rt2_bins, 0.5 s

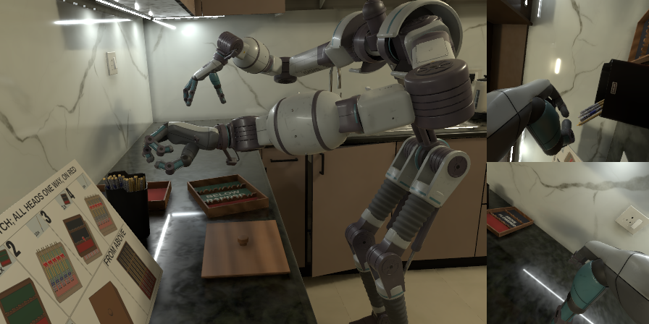R 676 -331 1067, 0 0 -100, 100 0 0, 119, tips 21 -14 152, 30 130 154, 6 130 155. L 874 409 1023, 74 52 -43, -67 46 -58, 0, tips 24 -44 133, 27 -72 136, 9 -54 93. Base. Camera 814 1361 1284, -16 -95 -28, -98 18 -4

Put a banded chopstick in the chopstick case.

0 128 128 128 128 128 128 0 128 128 128 128 128 128 128 128 128 130 126 122 128 125 126 255 128 128 128 128 128 128 128 128 128 128 128 128
